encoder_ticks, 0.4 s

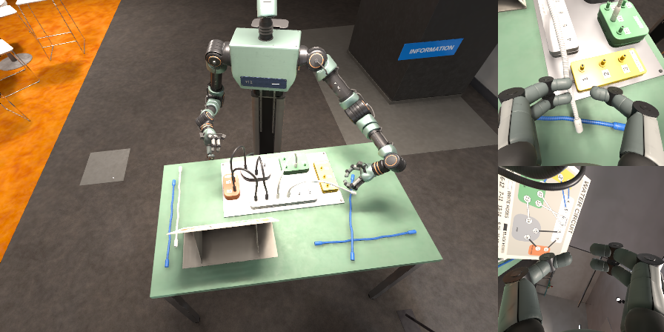R joints -14 11 129 51 -31 -59, 533 -160 284, 90 44 -1, -17 36 92, 23, tips 0 -20 129, 12 19 131, -12 20 131. L joints 23 46 59 83 -108 -17, 463 442 117, -4 -70 -72, -100 4 2, 23, tips 0 21 130, 12 -19 130, -12 -20 131. Torso joints 750. Base. Camera 1272 162 1188, -61 -14 -78, -17 98 -4
1887,2170,3512,2629,1701,1375,23,0,-20,129,12,19,131,-12,20,131,2310,2572,2721,2992,825,1860,23,0,21,130,12,-19,130,-12,-20,131,750,0,0,2048

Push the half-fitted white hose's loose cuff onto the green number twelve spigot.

1887,2170,3512,2629,1701,1375,23,0,-20,129,12,19,131,-12,20,131,2289,2582,2743,2893,887,1857,27,0,22,130,12,-22,130,-12,-21,131,750,0,0,2048
